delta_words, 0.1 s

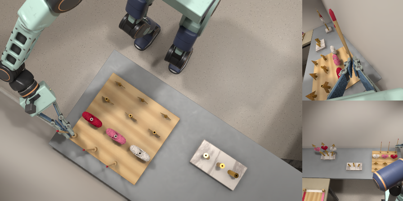R -275 1235 41, 50 57 -66, -80 1 -60, 4. Base. Camera 2158, 0 99 12, 100 0 0

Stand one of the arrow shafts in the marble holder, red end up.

R right 34 up 28 away 18 tipaway 1 ccw 1 tipleft 1 close 4 B500500500
